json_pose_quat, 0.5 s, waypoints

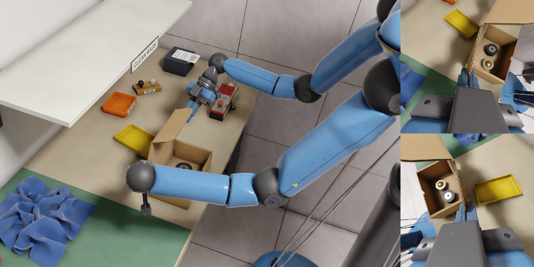R 610 -96 147, 22 67 -71, 95 -31 0, 6. L 603 219 148, 25 -66 -71, -94 -35 0, 6. Base. Camera 217 1036 1085, 22 -74 -64, -93 -36 11
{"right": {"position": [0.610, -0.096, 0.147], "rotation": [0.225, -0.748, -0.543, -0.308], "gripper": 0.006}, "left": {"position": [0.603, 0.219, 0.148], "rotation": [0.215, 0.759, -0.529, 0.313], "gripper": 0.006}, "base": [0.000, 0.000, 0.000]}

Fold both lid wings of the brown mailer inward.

{"right": {"position": [0.584, -0.078, 0.146], "rotation": [0.141, -0.859, -0.343, -0.354], "gripper": 0.000}, "left": {"position": [0.578, 0.200, 0.147], "rotation": [0.136, 0.864, -0.326, 0.359], "gripper": 0.000}}
